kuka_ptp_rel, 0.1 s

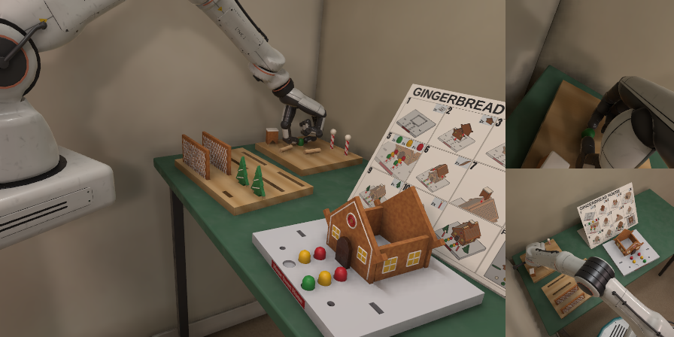R joints 4 55 72 -53 29 60, 849 -103 803, 2 -1 -100, 84 -55 2, 4, tips 24 47 154, 25 83 156, 9 62 100, -14 58 89, -30 56 80. Torso joints 523. Base. Camera -171 -673 1181, 74 55 -37, 61 -80 3

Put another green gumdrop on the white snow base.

PTP_REL {A1 0.01, A2 -0.23, A3 0.13, A4 0.14, A5 0.07, A6 -0.20}
GRIP(1.2)
SET_ring({ring_x 0.1, ring_y -0.1, ring_z -1.1})
